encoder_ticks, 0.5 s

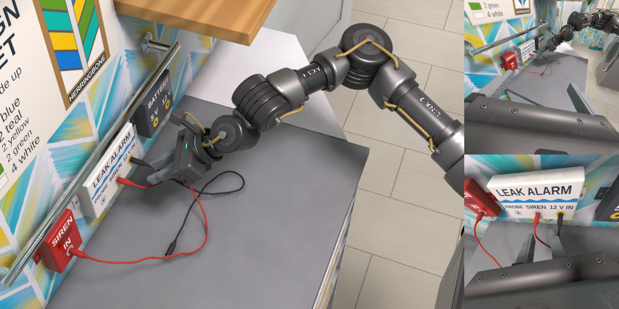R joints 107 32 -99 95 -51 -22 -48, 722 -161 1002, 75 24 -62, 30 -95 0, 28. L joints 72 61 -26 115 -64 22 -97, 516 245 1155, 41 -86 -30, -91 -37 -20, 110. Torso joints 608. Camera 253 537 2020, 26 -60 -76, -93 -38 -2
3268,2412,917,3129,1466,1792,1498,28,2873,2737,1757,3359,1325,2296,940,110,608

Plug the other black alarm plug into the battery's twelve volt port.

3238,2465,921,3134,1594,1969,1255,28,2872,2738,1758,3359,1326,2296,940,110,608
